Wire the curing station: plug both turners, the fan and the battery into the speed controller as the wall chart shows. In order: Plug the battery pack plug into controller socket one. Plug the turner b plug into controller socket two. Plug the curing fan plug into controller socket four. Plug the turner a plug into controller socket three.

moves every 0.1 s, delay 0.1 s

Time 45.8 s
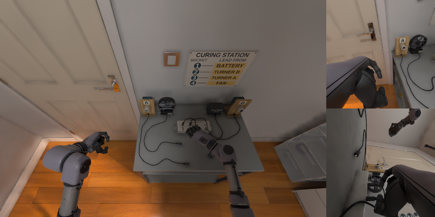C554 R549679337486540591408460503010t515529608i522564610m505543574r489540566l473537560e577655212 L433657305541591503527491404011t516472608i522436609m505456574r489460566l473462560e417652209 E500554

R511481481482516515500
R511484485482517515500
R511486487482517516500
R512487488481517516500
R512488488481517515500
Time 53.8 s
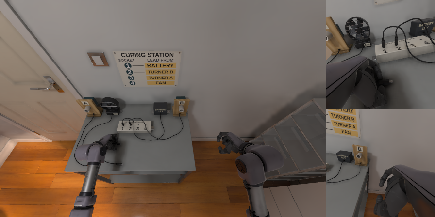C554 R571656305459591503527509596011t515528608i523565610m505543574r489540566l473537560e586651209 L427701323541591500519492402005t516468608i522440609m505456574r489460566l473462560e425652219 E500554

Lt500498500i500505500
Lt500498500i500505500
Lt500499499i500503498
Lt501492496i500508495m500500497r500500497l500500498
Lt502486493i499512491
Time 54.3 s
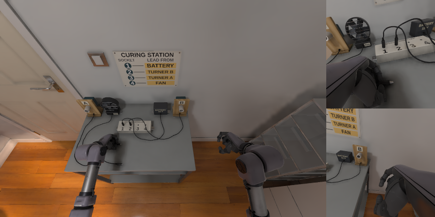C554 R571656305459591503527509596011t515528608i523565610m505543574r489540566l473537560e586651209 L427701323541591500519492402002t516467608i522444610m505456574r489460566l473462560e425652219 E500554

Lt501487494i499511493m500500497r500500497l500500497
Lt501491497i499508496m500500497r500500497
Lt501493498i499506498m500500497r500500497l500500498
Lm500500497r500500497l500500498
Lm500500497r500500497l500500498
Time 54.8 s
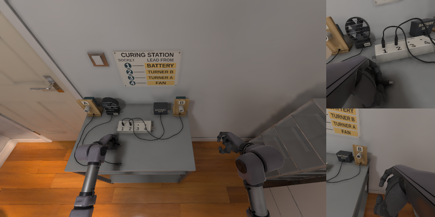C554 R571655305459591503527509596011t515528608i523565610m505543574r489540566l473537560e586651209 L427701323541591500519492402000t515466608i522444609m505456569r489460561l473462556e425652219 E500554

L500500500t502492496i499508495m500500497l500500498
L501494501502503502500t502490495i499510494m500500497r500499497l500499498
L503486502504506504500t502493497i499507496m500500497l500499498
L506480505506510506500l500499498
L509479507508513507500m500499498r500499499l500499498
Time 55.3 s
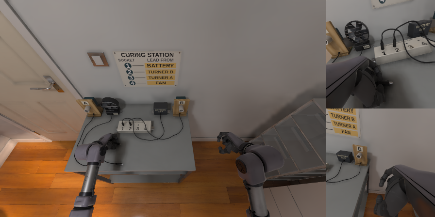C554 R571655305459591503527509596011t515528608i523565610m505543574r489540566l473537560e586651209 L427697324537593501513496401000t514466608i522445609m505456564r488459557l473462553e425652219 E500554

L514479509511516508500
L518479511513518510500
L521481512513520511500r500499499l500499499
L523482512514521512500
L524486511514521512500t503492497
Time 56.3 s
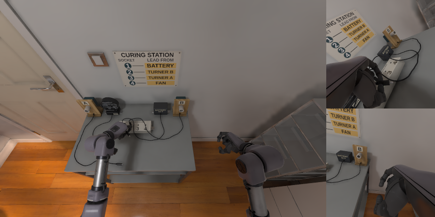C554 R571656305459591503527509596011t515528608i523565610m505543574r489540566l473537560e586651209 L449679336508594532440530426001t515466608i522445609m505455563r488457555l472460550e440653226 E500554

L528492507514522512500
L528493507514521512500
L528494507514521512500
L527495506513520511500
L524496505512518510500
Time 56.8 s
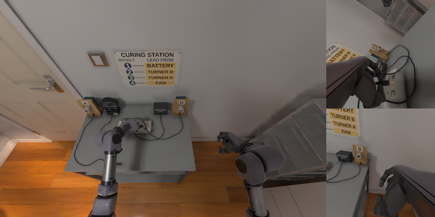C554 R571655305459591503527509596011t515528608i523565610m505543574r489540566l473537560e586651209 L463675340505585553411528464000t514465608i522445609m505455563r488457555l472460550e449651230 E500554

L520497504510515508500
L515498502507511505500
L510499501505508504500t504489494i499510494
L505499501t503493497i499506497r500499500
hold
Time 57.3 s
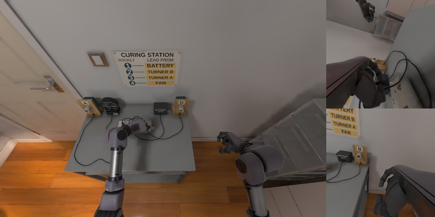C554 R571655305459591503527509596011t515528608i522565610m505543574r489540566l473537560e586651209 L472674342508577564403520489000t515466608i522445609m505455563r488457555l472460550e453650232 E500554

Lt503493497
hold
hold
hold
hold
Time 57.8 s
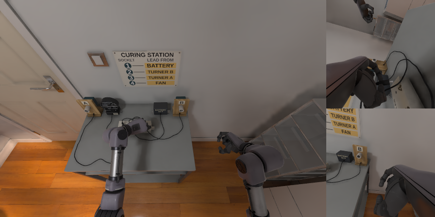C554 R571655305459591503527509596011t515528608i523565610m505543574r489540566l473537560e586651209 L472674342508577564403520488001t516466608i522445610m505455563r488456555l472460550e453650233 E500554

L499501500
hold
L500500500
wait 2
L500501503505500500500
L500502507510500499500
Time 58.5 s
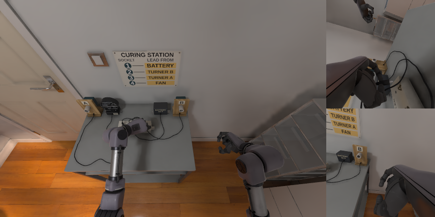C554 R571655305459591503527509596011t515528608i523565610m505543574r489540566l473537560e586651209 L472674342508576564403520489001t516466608i522445610m505455563r488456555l472460550e453650232 E500554

L500504509514501499500
L500504511517501499500
L500506512518500498500t501492496i499507496
L500508512518500498500t501490495i499509495
L500509512517500498500t502489495i499510494
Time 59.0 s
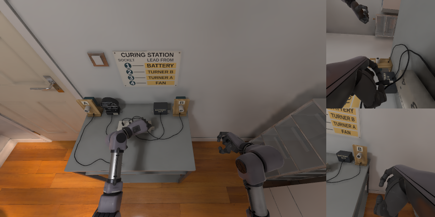C554 R571656305459591503527509596011t515528608i523565610m505543574r489540566l473537560e586651209 L473675349511555583403525496001t516466608i522445609m505455563r488456555l472460550e449651230 E500554

L500510511515500498500t503487494i499512493
L500510509511500499500t503486493i499513492
L500510506507500500500t502490495i499509495
L500506503504500500500t502493497i499506497
hold
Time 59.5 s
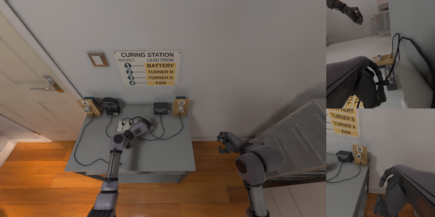C554 R571655305459591503527509596011t515528608i523565610m505543574r489540566l473537560e586651209 L473680354511537592404527501001t515466608i522445609m505455563r488456555l472460550e445651232 E500554

hold
Lt501492497i499508496
hold
L501501500499500498500
L501503500498500496500
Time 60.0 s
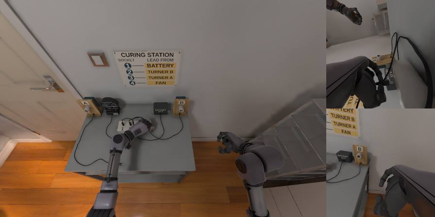C554 R571656305459591503527509596011t515528608i523565610m505543574r489540566l473537560e586651209 L473680354511536592404527501001t515466608i522445610m505455563r488456555l472460550e445651232 E500554

L500504500
L500503500
L500504500500500499500
L499504499
L498504499500500498500
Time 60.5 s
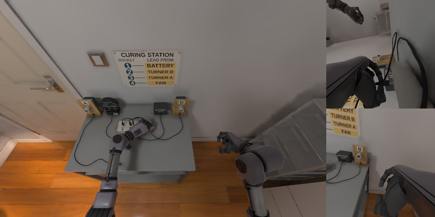C554 R571655305459591503527509596011t515528608i523565610m505543574r489540566l473537560e586651209 L473682354513537592405532501001t514466608i522445610m505455563r488456555l472460550e444650232 E500554

L498505498t502490496i499510495
Lt503488495i499511494
L499503499499500500500t503487494i499513492
L500503499t504485493i499514491
Lt504484492i499516490
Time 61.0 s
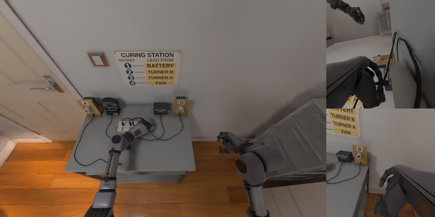C554 R571656305459591503527509596011t515528608i523565610m505543574r489540566l473537560e586651209 L472683354514537592406533500000t514465608i522445610m505455563r488456555l472460550e443650232 E500554

Lt505483491i499516489
L498504498500500499500
L497506498t505483491
L497508497499500499500
L498510497
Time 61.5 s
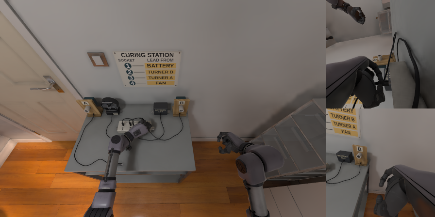C554 R571655305459591503527509596011t515528608i523565610m505543574r489540566l473537560e586651209 L472683353514537592406535501000t513464608i522445610m505455563r488456555l472460550e442650232 E500554

L499510497
L498511497
L498512497
L498513497
hold
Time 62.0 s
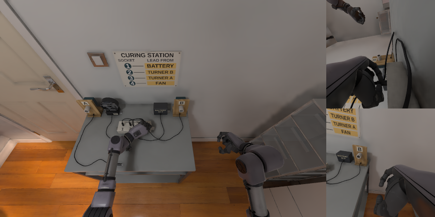C554 R571656305459591503527509596011t515528608i523565610m505543574r489540566l473537560e586651208 L472685353515537592407535500000t511463607i522444610m505455563r488456555l472460550e442650233 E500554

hold
hold
L499506497
L500503498
L500500500
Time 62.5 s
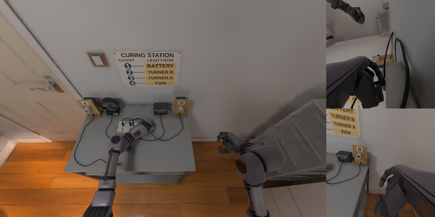C554 R571656305459591503527509596011t515528608i523565610m505543574r489540566l473537560e586651208 L472685354514538592406535500000t511463607i522445610m505455563r488456555l472460550e442650233 E500554

L501497501500500500500
hold
Lt506486493i499516490
Lt506485492
Lt506484492i499517489
hold
L500499500t505489494i499511492m500500502r500501502l500501502
Lt504498498i500501497m500501507r500501505l500501504
L500498500t503505500i501493499m500501507r500503508l501503506
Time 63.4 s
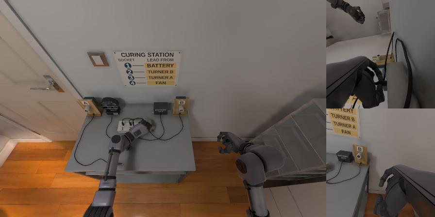C554 R571655305459591503527509596011t515528608i523565610m505543574r489540566l473537560e586651209 L473685354514537592406535500000t512465608i522445610m505455564r488457556l472460551e443650233 E500554

L500498500t503505501i501492500m500500506r500501507l501503506
L501499499t502505501i501492501m500500506r500501505l500501505
Lt501502500i501496501r500501503
Li500499500
Li500501500
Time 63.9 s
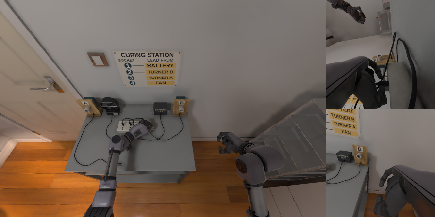C554 R571656305459591503527509596011t515528608i523565610m505543574r489540566l473537560e586651209 L473684354514537592406535500009t516470608i522436610m505456574r489460566l473463559e443650233 E500554

L499500498
L499499488
L498497475t499500500
L497490462
L495483457499499499500t499502500i500498500
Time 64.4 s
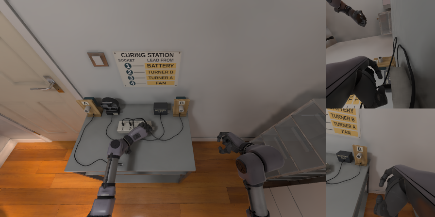C554 R571656305459591503527509596011t515528608i523565610m505543574r489540566l473537560e586651209 L472682344514538592406535500008t515470608i522437610m505456574r489460566l473462559e443654222 E500554

L488482458493494494500t500502500
L481487464486488489500
L478492472483485486500
L478497478483484485500
L479500481482484485500
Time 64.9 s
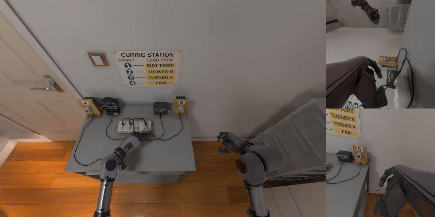C554 R571655305459591503527509596011t515528608i523565610m505543574r489540566l473537560e586650209 L462676326506556582417549473011t515472608i522435610m505456574r489460566l473462559e443656201 E500554

L479501482481484486500
L480502484481484486500
L481502485482484486500
L481503485482484486500
L480504485481484486500
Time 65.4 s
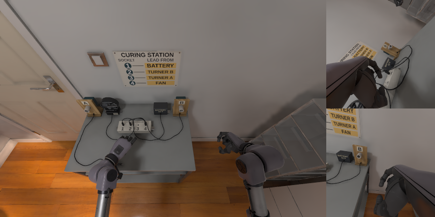C554 R571655305459591503527509596011t515528608i523565610m505543574r489540566l473537560e586651209 L451678316504580560444551435011t515472608i522435610m505456574r489460566l473462559e444656193 E500554

L481504485481484486500
L480504485481484486500
L480504485481484486500
L480505485481484486500
L481505485482485486500
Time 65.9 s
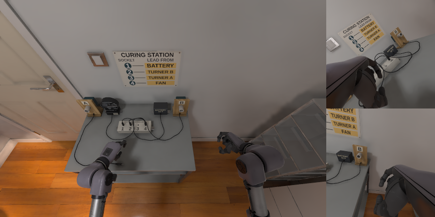C554 R571655305459591503527509596011t515528608i523565610m505543574r489540566l473537560e586651209 L441681307514594532478534409011t515472608i522435610m505456574r489460566l473462559e437655190 E500554

L480506484482485486500
L479507483482485486500
L479509482482484486500
L480511484483486487500
L483513486486489489500
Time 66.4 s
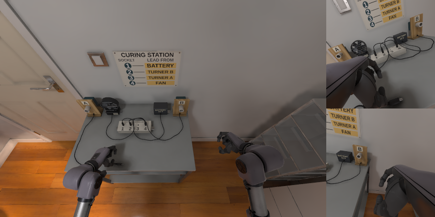C554 R571656305459591503527509596011t515528608i522565610m505543574r489540566l473537560e586651209 L431685297533594507510504401011t515472608i522435610m505456574r489460566l473462559e420651188 E500554

L487515490490492492500
L492514493494495496500
L497510496497497498500
hold
hold
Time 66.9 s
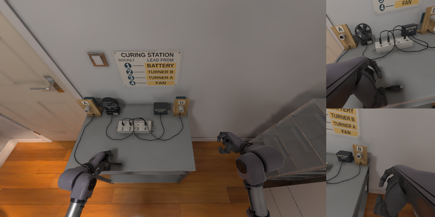C554 R571655305459591503527509596011t515528608i523565610m505543574r489540566l473537560e586651209 L428691293541591500519492402011t515472608i522435610m505456574r489460566l473462559e414649187 E500554

hold
L507503500
L513506500499500500500
L516512499
L515516499
L510517499
